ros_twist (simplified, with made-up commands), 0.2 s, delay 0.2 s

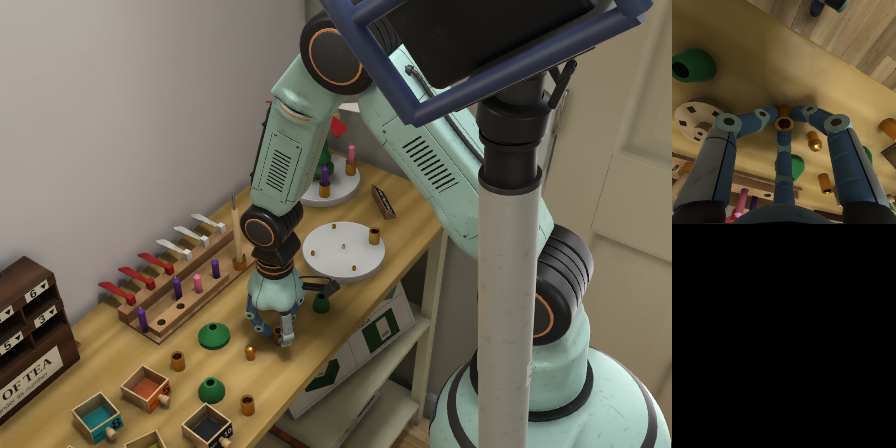R 365 34 806, -1 0 -100, 8 100 0, 18, tips 0 -17 147, 15 9 147, -15 9 147. Base. Camera -197 725 1815, 41 -63 -65, -83 -55 1

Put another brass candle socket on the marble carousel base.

twist: {linear: {x: 0.001, y: -0.010, z: 0.035}, angular: {x: 0.00, y: 0.00, z: 0.00}}
gripper: {position: 0.000}
thumb: {thumb_x: 0.000, thumb_y: 0.026, thumb_z: -0.016}
index: {index_x: -0.028, index_y: -0.017, index_z: -0.020}
middle: {middle_x: 0.030, middle_y: -0.016, middle_z: -0.021}
cmd_vel: {linear: {x: 0.000, y: 0.000}, angular: {z: 0.00}}
